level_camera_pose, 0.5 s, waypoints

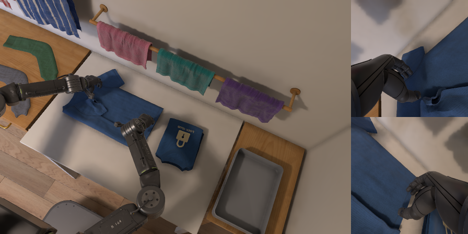R -64 1138 485, 0 100 0, 44 0 90, 40, tips 13 13 104, 18 65 105, 3 66 105, -10 65 102, -23 68 92. L -299 1136 666, 0 100 0, -44 0 -90, 40, tips 12 -13 105, 18 -65 105, 3 -66 105, -10 -66 102, -23 -68 92. Base. Camera 1999, 7 90 43, 100 -8 0
R484784371500600500544500590040t500500500i500500500m500500500r500500500l500500500 L425784416500600500456500410040t500500500i500500500m500500500r500500500l500500500 B500500500

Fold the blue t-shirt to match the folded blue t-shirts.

Rm500499500r500499500l500499500 Lt500499500 B530500501
